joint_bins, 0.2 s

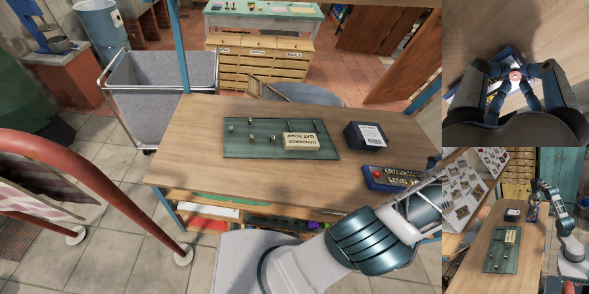R joints 58 -3 46 58 0 76 115, 437 -548 58, 0 0 -100, -99 -17 0, 30, tips 0 -26 158, 24 0 157, 0 24 158, -24 0 158. Torso joints 545. Base. Camera 14 174 650, 60 9 -79, 15 -99 0

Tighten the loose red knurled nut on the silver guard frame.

128 128 128 128 128 128 128 48 128 129 127 128 128 128 128 128 128 128 128 128 128 128 128 128
